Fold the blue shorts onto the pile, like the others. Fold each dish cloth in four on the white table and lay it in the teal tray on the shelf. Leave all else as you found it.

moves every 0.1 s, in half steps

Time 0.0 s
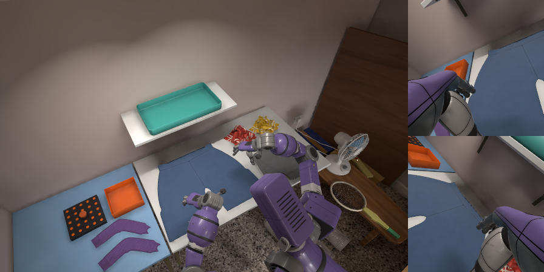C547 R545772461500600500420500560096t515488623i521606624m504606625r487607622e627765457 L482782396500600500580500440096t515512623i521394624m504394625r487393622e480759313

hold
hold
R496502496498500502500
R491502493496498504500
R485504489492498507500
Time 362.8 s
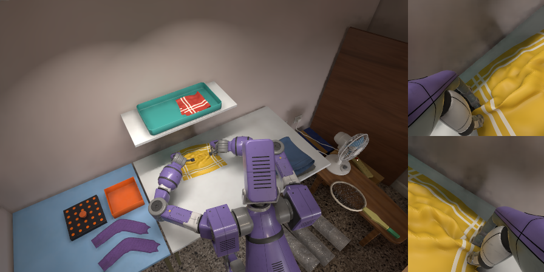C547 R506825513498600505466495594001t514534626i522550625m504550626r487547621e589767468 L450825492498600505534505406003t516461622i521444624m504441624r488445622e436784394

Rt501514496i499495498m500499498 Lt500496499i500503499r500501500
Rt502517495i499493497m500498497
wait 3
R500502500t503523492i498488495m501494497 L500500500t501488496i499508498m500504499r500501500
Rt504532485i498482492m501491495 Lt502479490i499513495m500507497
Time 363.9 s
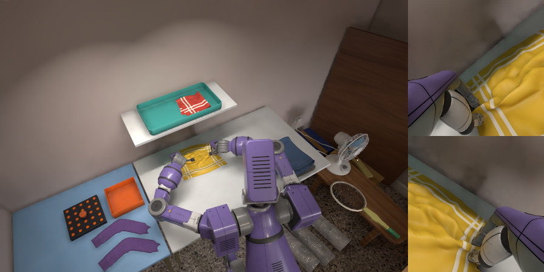C547 R506825513498600505466494594000t514538625i520551626m504552626r487547621e589767468 L450825492498600505534505406000t516459622i520444625m504444624r488447622e436783394

Lt503475488r500502500
Li500518492
R500500500 L500500500m500507497
R502490498 L500488500502500500500
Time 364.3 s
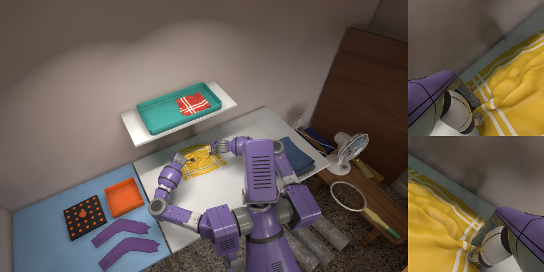C547 R506824513498600505466494594000t515538625i520551626m504552626r487547621e589767468 L450824492498600505534505406000t517459623i523444625m505445624r488449622e436783394

R504476496502500500500 L500476500504500502500
R504466494504500500500 L502466498i496517493
R503464492504500502500 L502466494504500502500r500501500
R505466490504500502500 L503468492504500502500
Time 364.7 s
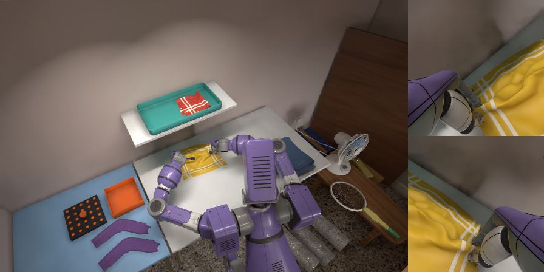C547 R507819512498600507466492594000t515538625i520551626m504552626r487547621e591764469 L450819491497600507534508406000t517459623i523444625m504445624r488449622e435782393

R505466488504500502500e510476499 L503468490504500502500i496518492m500507497
R505466486506500502500e514472497 L505466486504500502500t502474487
R505470484 L505468484504500502500t503474488
R505468484504500502500 L507468483506500502500
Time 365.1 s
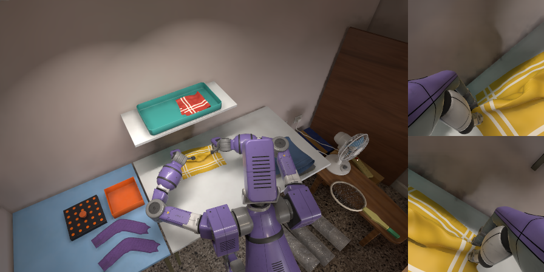C547 R508811509496599511466488593000t515538625i520551626m504552626r487547621e593759468 L451811488496599511534512407000t515458622i516443626m503447623r488450622e434779391

R505474484504500502500 L507474481m501505498
R503482490 L503482488502500500500i504520492
R502492496 Lm501506498r500501500
L500500500
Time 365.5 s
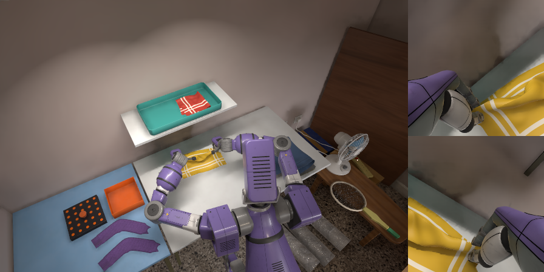C547 R509808507495599513466486593000t515538625i520551626m504552626r487547621e595757468 L452808486495599513534514407000t518457623i522442626m504447624r488450622e433778388

L500500500500500500500i498521491
Lt501475488
Lm501506497
hold
Lm500507497r500501500
Li497522491
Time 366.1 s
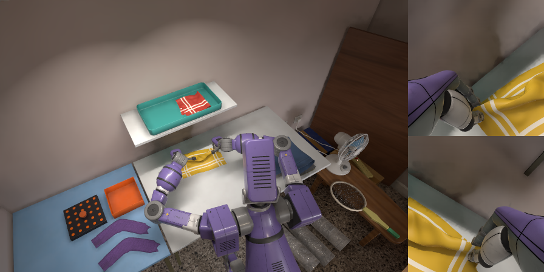C547 R509808507495599513466486593000t515538625i520551626m504552626r487547621e595757468 L451808486495599513534514407000t518456623i522442626m505448624r488451622e433778388

Lt501475487
R498488500502500502500 L500488502502500502500
R498470504506500502500 L498470504506500502500t501474487r500501500
R498456506508500501500 L498456506508500503500m501507497
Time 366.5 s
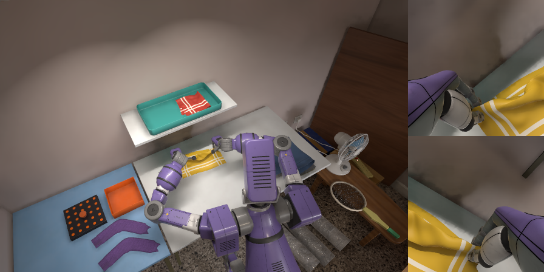C547 R508805507495599515466485593000t515538625i520551626m504552626r487547621e595756468 L451805487495599515534516407000t518457623i524444626m503448624r488452622e433778388

R498452506508500503500 L498452506508500503500
R498452506508500503500e504474494 L498452506508500503500
R498454506508500503500 L498454506508500501500e500482504
R496450506508500503500 L498452506508500501500
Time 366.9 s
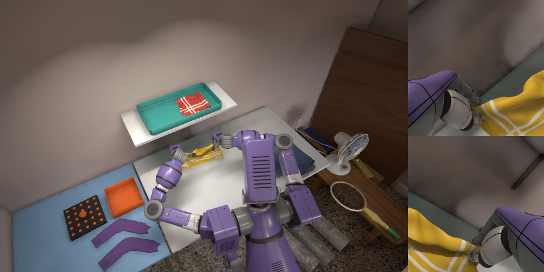C547 R508795509493598520467478592000t515539625i520552626m504552626r487547621e596752467 L451795488493598521533522408000t518457623i524444626m504448625r488452622e433775389

R499452508508500501500 L496450506508500503500
R498466506506500502500 L498464506
R498484502
hold
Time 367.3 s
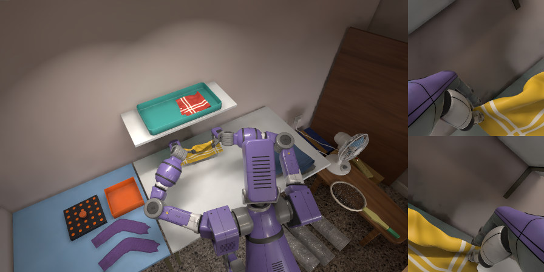C547 R507788510491597524467474591000t515539625i520552626m504552626r487547621e596749466 L451788489491597524533526409000t518457623i524444626m504448625r488452622e433773390

R500500500 L498500500
hold
hold
hold
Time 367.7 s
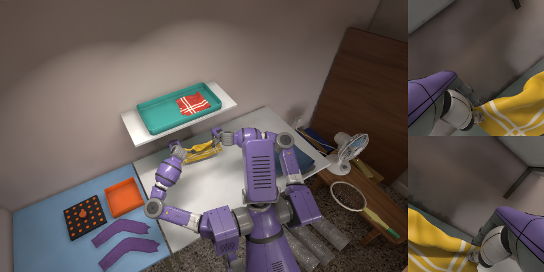C547 R507788510491597524467474591000t515539625i520552626m504552626r487547621e596749466 L450788489491597524533526409000t518457623i524444626m504448625r488452622e433773390

R507510481 L507510479
R513520463 L513520461
R517524455 L517524453
R517526453e516502501 L519526455
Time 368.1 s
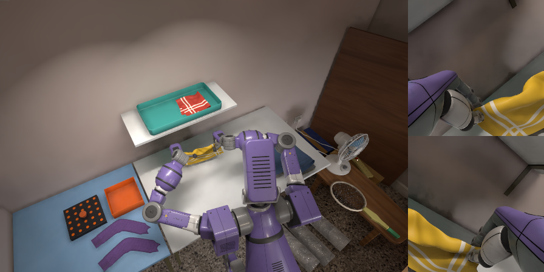C547 R509790505491596525467474591000t515539625i520552626m504552626r487547621e599750466 L452790484491597524533526409000t518457623i524444626m504448625r488452622e432774385

R517526455e516502501 L517528457
R517528457e516502501 L515528457
R517530457e512504501 L515528455
R515530457 L517530455
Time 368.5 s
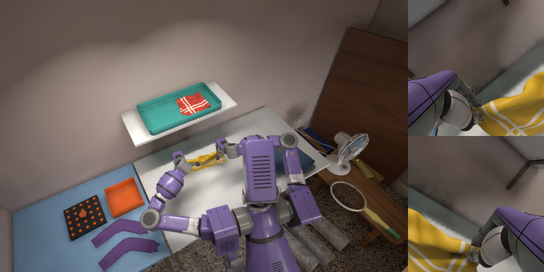C547 R513797494491596525467474591000t515539625i520552626m504552626r487547621e602750466 L456797473491597524533526409000t518457623i524444626m504448625r488452622e430775376

R515530457498500498500 L515530457
R515530457496500498500 L515530459498500498500
R515532457496500498500 L515532459496500498500
R515530459496500498500e502508502 L515530459494500498500
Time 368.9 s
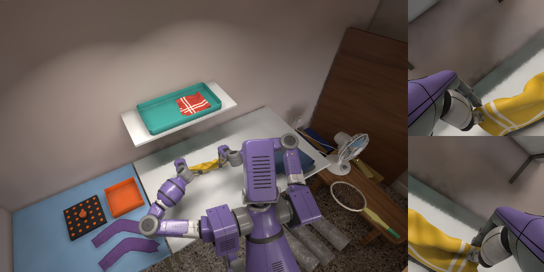C547 R516803485491597523467475591000t515539625i520552626m504552626r487547621e603753467 L459803465492597524533525409000t518457623i524444626m504448625r488452622e430775369

R515530457494500498500e502506502 L515532457494500498500
R515530459494500496500e500506502 L517530457494500496500
R517530457494500496500e496510502 L517530457494500496500
R515528459494500498500e496508502 L515528459494500498500
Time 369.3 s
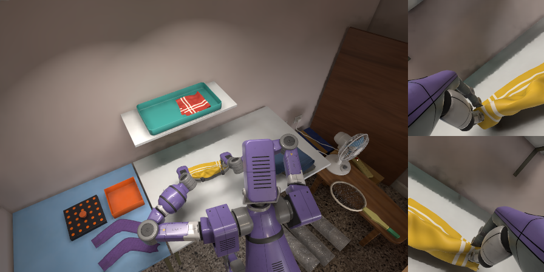C547 R520809476493598519466479592000t515539625i520552626m504552626r487547621e603754468 L463810455493598519534521408000t518457623i524444626m504448624r488452622e429775362

R508516473 L508516473m501507496
hold
R500502500500500498500
L500500502
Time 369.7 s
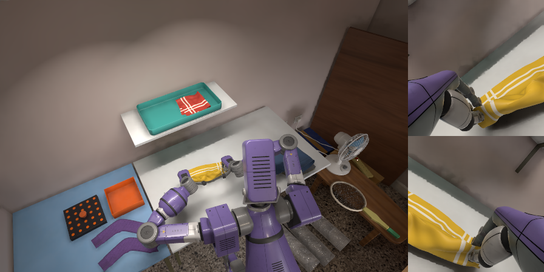C547 R521812473493598518466481592000t515539625i520552626m504552626r487547621e603755468 L464812452493598518534519408000t518457623i524444626m504448624r488452622e430774360

hold
hold
R502498502 L500500502
R502500504 L502500504 B499501500
R504500506 L504500506 B498502501
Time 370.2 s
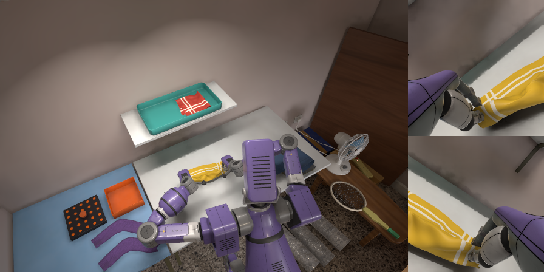C547 R521812473494598518466481592000t515539625i520552626m504552626r487547621e603755467 L464812452493598518534519408000t518457623i524444626m504448624r488452622e430774360

R507500508 L507500508 B497504501
R509500509 L509500509 B497505501
R511500511 L509500513 B496505501
R511500513500502500500 L511500515 B495506502
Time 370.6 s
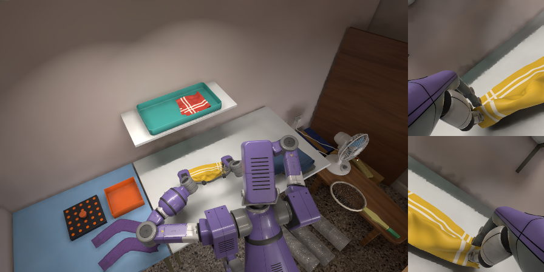C547 R521812473494598518466481592000t515539625i520552626m504552626r487547621e604755466 L464812452493598518534519408000t518457623i524444626m504448624r488452622e428776362

R515500515 L515500517500502500500 B494507502
R515500515 L515500517 B494508502
R517500519 L516500521 B494509502
R520500523 L518500523 B493509503
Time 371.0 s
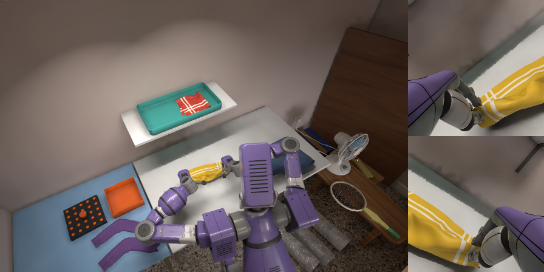C547 R521812473494598518466481592000t515539625i520552626m504552626r487547621e605756463 L464812452493598518534519408000t518457623i524444626m504448624r488452622e426778364

R520500523500502500500 L520500525500502500500 B492510503
R522500522 L520500527e505502540 B491511503
R522500522 L520500527 B491511503
R524500526 L522500528 B491512504
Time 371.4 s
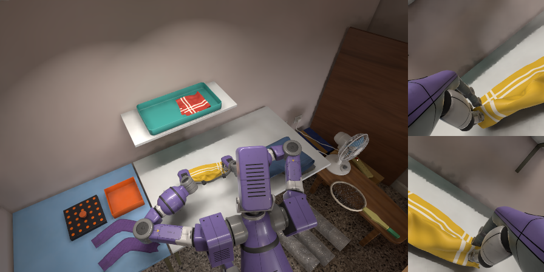C547 R521812473494598518466481592000t515539625i520552626m504552626r487547621e606757458 L464812452493598518534519408000t518457623i524444626m504448624r488452622e423779366

R526500528500502500500e530498494 L524500528500502500500 B491512504
R526500528e530496494 L526500532 B490513504
R526498528 L526500532 B489514504
R526500528500502500500 L526498532502502500500 B489514504
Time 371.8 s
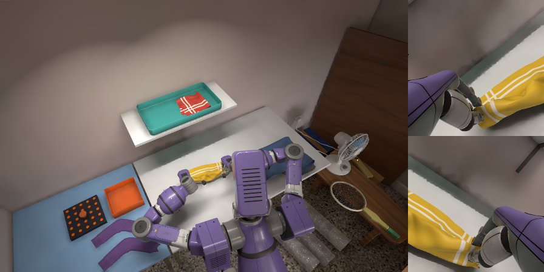C547 R521812473494598518466481592000t515539625i520552626m504552626r487547621e607757452 L464812452493598518534519408000t518457623i524444626m504448624r488452622e421781369

R526500530 L526500532 B489514503
R528500530 L526500532500502500500 B489514503
R530500532500502502500 L529500534 B489514504
R526500530 L526500532500502500500 B490514504
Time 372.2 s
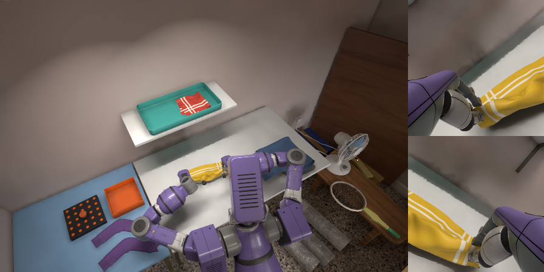C547 R521812473493598518466481592000t515539625i520552626m504552626r487547621e608758444 L464812452493598518534519408000t518457623i524444626m504448624r488452622e420782370

R528500532500502500500 L527500534 B489514504
R526500530e524496492 L524500532 B489513504
R526500528500502500500 L526500532502502500500e519498537 B490513504
R526498528 L526500532 B490513504
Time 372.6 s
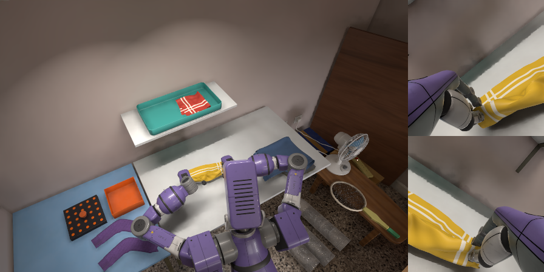C547 R521812473493598518466481592000t515539625i520552626m504552626r487547621e608758437 L464812452493598518534519408000t518457623i524444626m504448624r488452622e419783371

R524500528 L522500532500502500500 B490513504
R526500528500502500500 L524500530 B490513503
R526500524 L524498528 B491512503
R524500524 L522500526 B491512503
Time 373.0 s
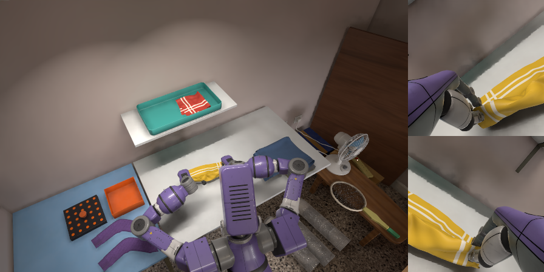C547 R521812473493598518466481592000t515539625i520552626m504552626r487547621e608760431 L464812452493598518534519408000t518457623i524444626m504448624r488452622e419783372

R522500524500502500500 L520500527500502500500 B491511503
R520500523 L520500525 B492510503
R518500521 L518500521 B493509503
R518502521 L518500521 B493509503
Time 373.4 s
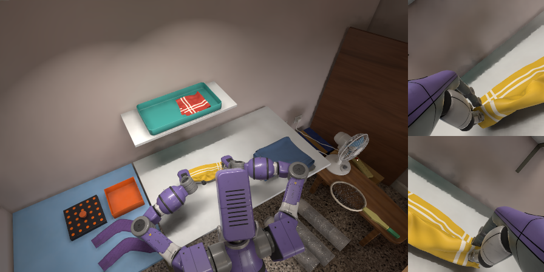C547 R521812473494598518466481592000t515539625i520552626m504552626r487547621e606761426 L464812452494598518534519408000t518457623i524444626m504448624r488452622e419784371

R515500517 L515500519 B494508502
R515498515502502500500 L513500517502502500500 B494507502
R513500513 L511500515 B495506502
R511502511e504494498 L509500513 B496506502
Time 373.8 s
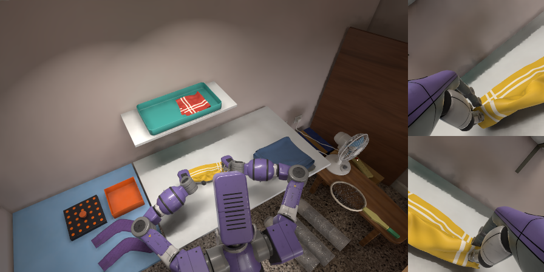C547 R521812473494598518466481592000t515539625i520552626m504552626r487547621e606761422 L464812452494598518534519408000t518457623i524444626m504448624r488452622e420784370

R507500510 L509500509 B497505501
R505498508 L507500508e504494506 B497503501
R506500506 L504500506e504492506 B498502501
hold
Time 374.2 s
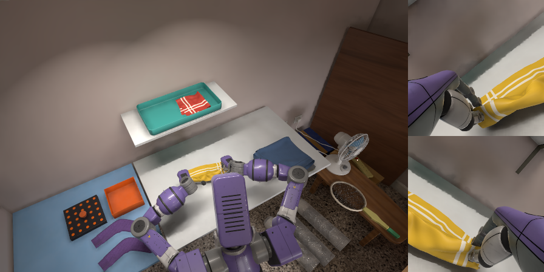C547 R521811473493598518466480592000t515539625i520552626m504552626r487547621e605760420 L464812452494598518534520408000t518457623i524444626m504448624r488452622e420783370

hold
L500500502
hold
hold
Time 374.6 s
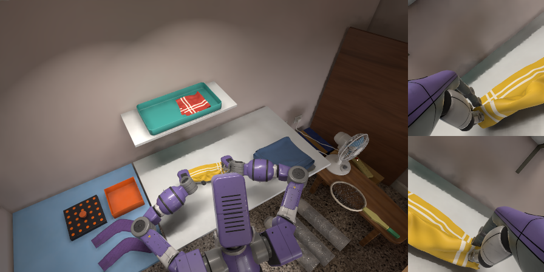C547 R521812473493598518466481592000t515539625i520552626m504552626r487547621e605760420 L464812452494598518534520408000t518457623i524444626m504448624r488452622e420783370

hold
R507508485 L505508486
R514516471502500502500 L510516469502500502500
R515520463504500502500 L511520461
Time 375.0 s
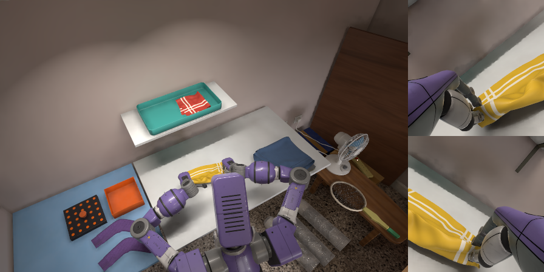C547 R522814469493598519466479592000t515539625i520552626m504552626r487547621e607761419 L465814448493598520534521408000t518457623i524444626m504448624r488452622e419784369

R515518463 L509518461502500502500
R515518465502502500500 L511518463502500500500
R517518465502502502500 L511518463504500500500
R515518463504500502500 L511518461504500502500
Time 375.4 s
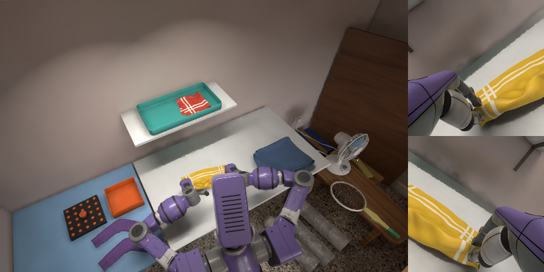C547 R526817462492597522467477592000t515539625i520552626m504552626r487547621e612764416 L467817441493597522534523409000t518457623i524444626m504448624r488452622e417788365

R515518461506500502500e521508486 L513518459504500504500e491508487
R515518461506500502500 L513516459504500502500
R515514463504500502500 L511514461506500502500
R517514461504500502500 L513514461504500502500
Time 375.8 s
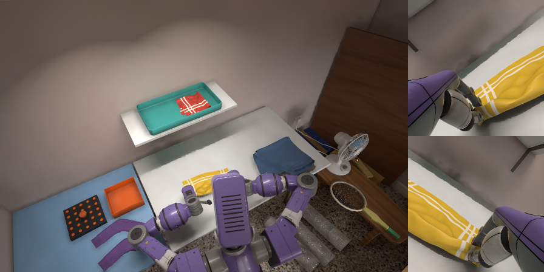C547 R529820455491596525467473591000t515539625i520552626m504552626r487547621e616767413 L469820433491596526533527410000t518457623i524444626m504448624r488452622e415790362

R517510461504500502500 L513512461504500502500
R515510461504500502500 L513510459504500502500
R513508463504500502500 L511508461504500502500
R508506475 L508504475e500500498
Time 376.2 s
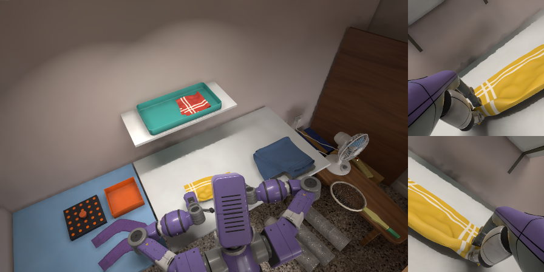C547 R532822446489595529468469589000t515539625i520552626m504552626r487547621e620770410 L472822424490595529533531411000t518457623i524444626m504448624r488452622e415793360

L503502492
hold
hold
hold
hold
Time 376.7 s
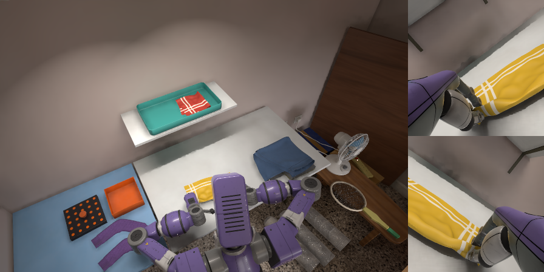C547 R532823446489595529468469590000t515539625i520552626m504552626r487547621e620770410 L473823424490595529533531411000t518457623i524444626m504448624r488452622e415793360

R500476500496500498500 L500476502494500498500
R500454500490500497500 L500454502490500497500
R500440500488500495500e498460498 L500440500488500495500e501480512
R500444500488500495500 L500442500488500497500e503462518
